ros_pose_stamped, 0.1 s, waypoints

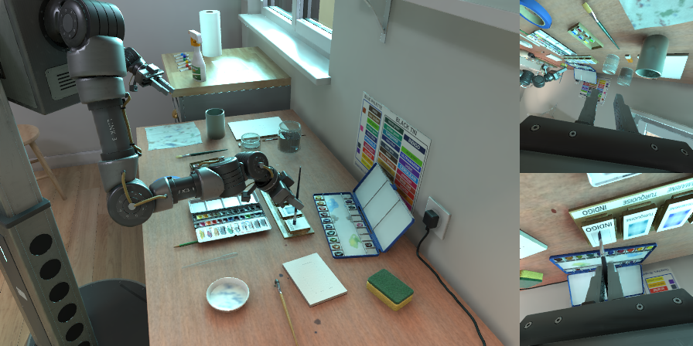R 376 -601 95, 53 -42 -74, 63 77 1, 6. L 581 103 223, 12 -87 -47, 98 18 -9, 26. Base. Camera -454 -1044 786, 70 48 -53, 57 -82 0
right_pose: {position: {x: 0.3763, y: -0.6006, z: 0.0952}, orientation: {x: 0.316, y: 0.878, z: -0.115, w: 0.342}}
right_gripper: {position: 0.0064}
left_pose: {position: {x: 0.5809, y: 0.1035, z: 0.2227}, orientation: {x: 0.530, y: 0.674, z: -0.358, w: 0.369}}
left_gripper: {position: 0.0263}
base: {forward: 0.0000, left: 0.0000, turn_left: 0.000}

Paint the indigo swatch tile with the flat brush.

right_pose: {position: {x: 0.3880, y: -0.5888, z: 0.0931}, orientation: {x: 0.316, y: 0.878, z: -0.112, w: 0.343}}
right_gripper: {position: 0.0000}
left_pose: {position: {x: 0.5819, y: 0.1038, z: 0.2221}, orientation: {x: 0.528, y: 0.674, z: -0.356, w: 0.375}}
base: {forward: -0.0002, left: 0.0000, turn_left: 0.001}
